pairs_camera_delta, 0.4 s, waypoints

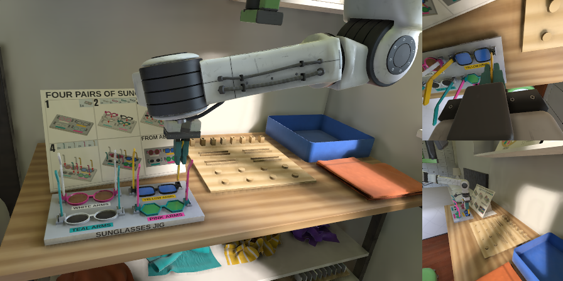R -90 54 879, -10 92 37, 93 -5 36, 8. Base. Camera 508, 9 -92 -37

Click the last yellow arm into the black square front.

position x=+0 y=+6 z=+1 rotation rx=-0.5 ry=-0.1 rz=+0.0 grip=-8 | base forward=+0 left=+0 turn_left=+0.0
